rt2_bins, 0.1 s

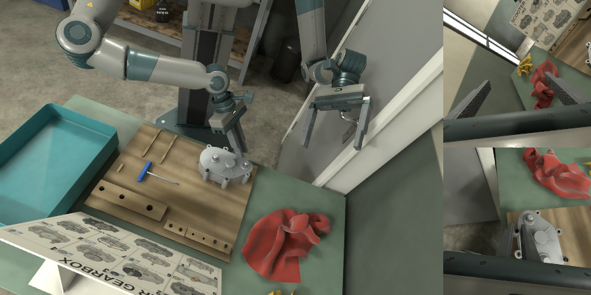R 553 106 80, 33 46 -83, 81 -58 0, 16. L 643 289 268, 88 -32 -36, -48 -55 -68, 128. Base. Camera 1041 -102 757, -58 17 -79, 4 98 18

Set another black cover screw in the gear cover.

0 128 128 128 106 136 140 209 128 128 128 128 128 128 0 128 128 128
